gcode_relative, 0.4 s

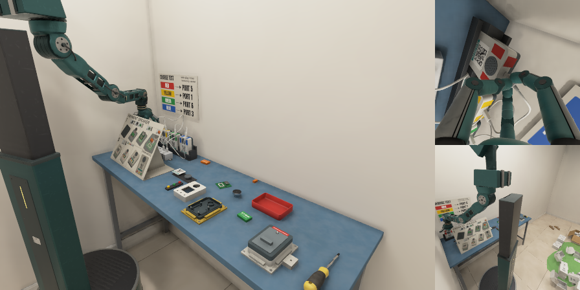R 702 4 976, 65 -17 -74, 67 -33 66, 0, tips 0 0 143, 12 7 151, -10 6 151. Base. Camera -652 -1055 1404, 86 38 -33, 40 -92 0

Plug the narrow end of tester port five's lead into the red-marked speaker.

G91 G1 X0.3 Y0.1 Z-1.2 A0.0 B0.0 C0.0 S26.0
M100 (thumb) 0.0 -0.3 1.1
M100 (index) -3.1 -1.4 -3.9
M100 (middle) 2.4 -1.0 -3.7
